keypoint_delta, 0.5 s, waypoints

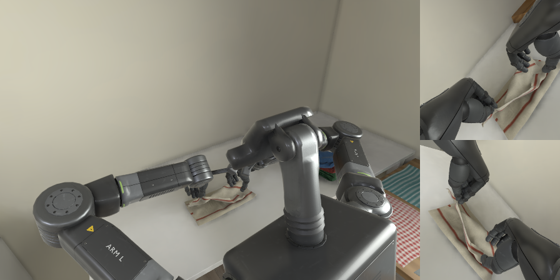R 72 597 663, -2 100 2, -74 -3 67, 28, tips 15 25 125, 21 68 126, 4 69 125, -12 69 122, -27 71 110. L -58 584 610, -1 100 3, 17 3 -98, 0, tips 13 -48 123, 22 -50 125, 2 -51 125, -12 -47 122, -27 -49 109. Base. Camera 675, -2 51 86, 100 5 0

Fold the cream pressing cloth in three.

R494501495495501503501500496t500500500i500500500m500501500r500500500l500500500 L500500500501500500502500500t508469481i496521489m503511494r500500500l499500500 B500500500
